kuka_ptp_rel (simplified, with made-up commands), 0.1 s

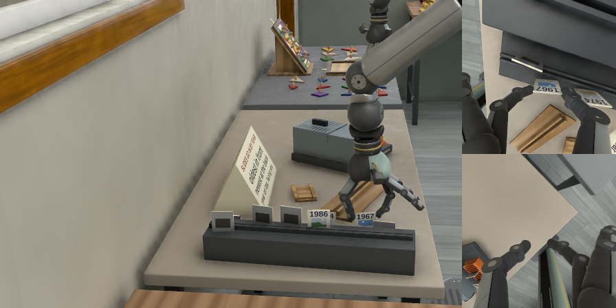R joints 101 85 -117 126 -76 -9 -94, 350 -411 192, 0 0 -100, -72 -70 0, 27, tips 0 -23 145, 23 99 132, 0 21 147, -23 103 129. L joints 84 74 -123 90 -55 0 -65, 389 522 63, -7 -1 -100, 99 15 -7, 43, tips 0 45 145, 23 -103 128, 0 -16 146, -23 -103 128. Torso joints 843. Base. Camera 428 1895 702, 19 -92 -34, -98 -18 -6

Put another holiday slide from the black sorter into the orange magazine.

R: GRIP(27.1)
L: PTP_REL {A1 1.34, A2 1.09, A3 0.63, A4 1.17, A5 -1.92, A6 -0.23, A7 -0.07}
L: GRIP(28.4)
